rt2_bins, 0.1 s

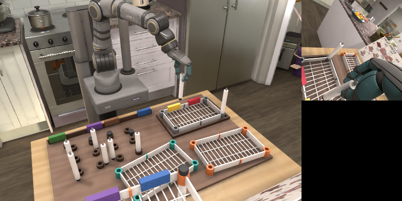R 483 196 195, -1 -1 -100, 89 46 -1, 9, tips 13 25 104, 21 47 106, 6 47 105. Base. Camera 1175 -249 663, -75 33 -57, 43 90 -3

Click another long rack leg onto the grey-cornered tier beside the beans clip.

0 125 147 125 128 128 137 255 128 128 128 128 128 128 128 128 128 128 128 128
